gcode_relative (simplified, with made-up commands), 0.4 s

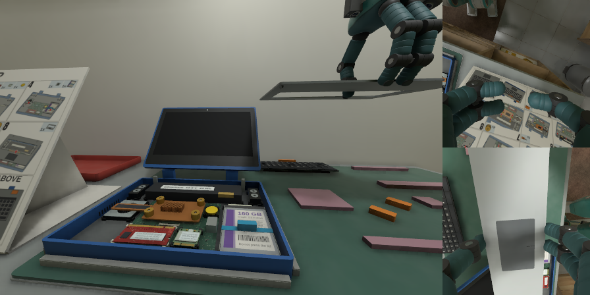R 373 -320 225, -5 2 -100, -94 34 5, 66, tips 0 -43 145, 12 40 146, -12 40 147. L 371 342 250, 0 1 -100, 1 100 1, 24, tips 0 22 129, 12 -20 131, -12 -20 130. Base. Camera 188 -24 165, 95 -25 -18, -25 -97 0

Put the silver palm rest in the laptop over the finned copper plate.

T1 G91 G1 X-2.9 Y87.5 Z-26.2 A0.0 B0.0 C0.0 S51.6
T2 G91 G1 X0.0 Y0.0 Z0.0 A0.0 B0.0 C0.0 S24.3
